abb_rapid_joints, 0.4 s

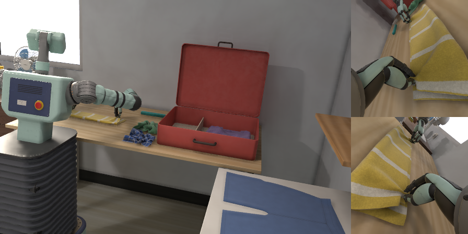R joints 66 52 -53 72 115 -65 -25, 618 -203 22, 0 1 -100, 45 89 1, 0, tips 12 38 103, 19 48 105, 2 46 104. L joints 71 46 -56 62 119 -67 -30, 641 175 22, 0 0 -100, -40 92 0, 0, tips 10 -36 103, 18 -46 104, 3 -49 105. Torso joints 185. Base. Camera -1387 -1005 748, 93 19 -31, 22 -97 8
T_ROB_R: MoveAbsJ [65.6,52.4,-52.8,72.0,114.9,-64.9,-24.5], vmax, fine, tool0;
T_ROB_R: g_MoveTo 0.0;
T_ROB_R: Set_thumb [11.8,37.8,102.5];
T_ROB_R: Set_index [18.7,48.4,105.2];
T_ROB_R: Set_middle [2.5,46.1,104.3];
T_ROB_L: MoveAbsJ [71.3,45.8,-56.1,61.7,118.5,-67.3,-29.7], vmax, fine, tool0;
T_ROB_L: g_MoveTo 0.0;
T_ROB_L: Set_thumb [9.6,-35.6,102.7];
T_ROB_L: Set_index [17.6,-45.9,104.3];
T_ROB_L: Set_middle [3.0,-49.3,105.1];
Set_torso [184.5];
Set_base [0.0,0.0,0.0];

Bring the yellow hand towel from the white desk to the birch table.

T_ROB_R: MoveAbsJ [65.0,53.1,-52.5,72.5,115.2,-65.0,-24.8], vmax, fine, tool0;
T_ROB_R: g_MoveTo 25.0;
T_ROB_R: Set_thumb [13.4,19.2,104.4];
T_ROB_R: Set_index [17.2,56.7,105.3];
T_ROB_R: Set_middle [4.3,57.1,105.2];
T_ROB_L: MoveAbsJ [70.9,46.5,-55.9,62.4,118.6,-67.3,-29.8], vmax, fine, tool0;
T_ROB_L: g_MoveTo 22.5;
T_ROB_L: Set_thumb [13.8,-22.7,104.5];
T_ROB_L: Set_index [17.5,-55.3,105.2];
T_ROB_L: Set_middle [3.3,-55.6,105.1];
Set_base [0.0,0.1,0.0];
